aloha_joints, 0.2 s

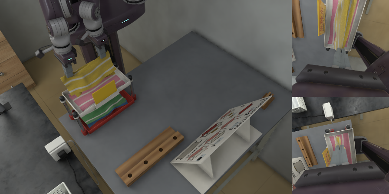R joints 16 -9 35 125 -19 26 -96, 301 -290 339, 3 -16 -99, -99 -13 -1, 2. L joints -55 16 25 98 0 40 153, 281 -123 338, 0 -1 -100, -99 -14 0, 3. Torso joints 853. Base. Camera 1125 -355 1122, -54 27 -80, 53 84 -8
[-0.960, 0.279, 0.441, 1.711, 0.000, 0.701, 2.669, 0.03, 0.274, -0.160, 0.617, 2.175, -0.334, 0.453, -1.678, 0.02, 0.853, 0.000, 0.000, 0.000]

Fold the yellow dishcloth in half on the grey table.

[-0.900, 0.320, 0.425, 1.663, 0.002, 0.732, 2.608, 0.06, 0.227, -0.086, 0.604, 2.086, -0.340, 0.497, -1.632, 0.02, 0.852, 0.000, 0.000, 0.000]
